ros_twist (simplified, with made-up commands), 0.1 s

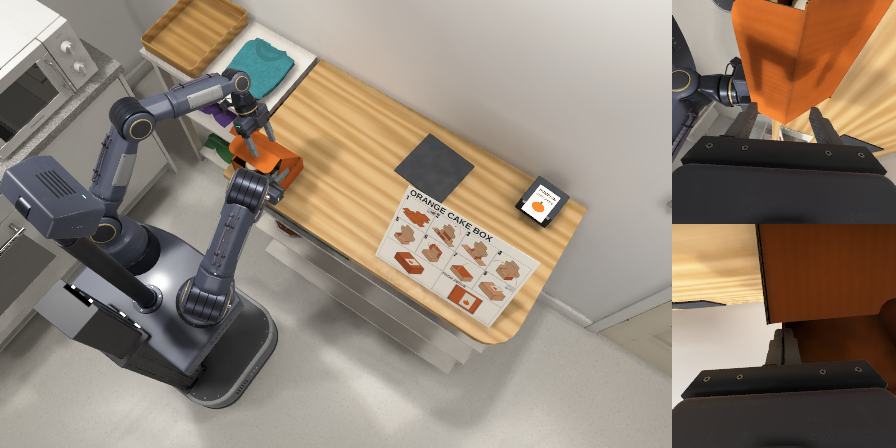R 546 -85 100, 96 0 -29, 0 100 1, 1. L 543 -17 203, -20 -47 -86, 97 1 -24, 72. Base. Camera -35 -704 1671, 31 22 -93, 57 -82 0

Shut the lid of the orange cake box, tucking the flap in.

right_twist: {linear: {x: 0.000, y: 0.000, z: 0.000}, angular: {x: 0.00, y: 0.00, z: 0.00}}
right_gripper: {position: 0.000}
left_twist: {linear: {x: 0.010, y: 0.001, z: -0.066}, angular: {x: 0.00, y: 0.00, z: 0.00}}
left_gripper: {position: 0.069}
cmd_vel: {linear: {x: 0.000, y: 0.000}, angular: {z: 0.00}}
